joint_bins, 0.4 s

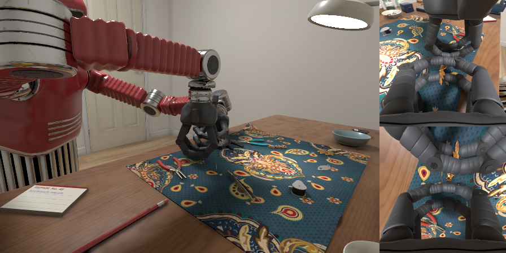R joints 121 41 -104 90 -79 86 -118, 617 -230 5, -1 0 -100, 97 -25 -1, 0, tips 18 -5 131, 18 6 131, -18 5 131, -18 -5 131. L joints 84 -5 -46 43 -77 78 -163, 650 -181 21, -25 -88 -41, -96 28 -1, 0, tips 18 4 131, 18 -5 132, -18 -12 131, -18 11 131. Torso joints 186. Camera 594 -757 222, 0 97 -25, 100 1 2

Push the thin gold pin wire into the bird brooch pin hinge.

129 128 129 128 129 129 128 1 128 128 128 128 128 128 128 128 128 128 128 128 128 128 128 128 128 128 128 0 128 128 128 128 128 128 128 128 128 128 128 128 128
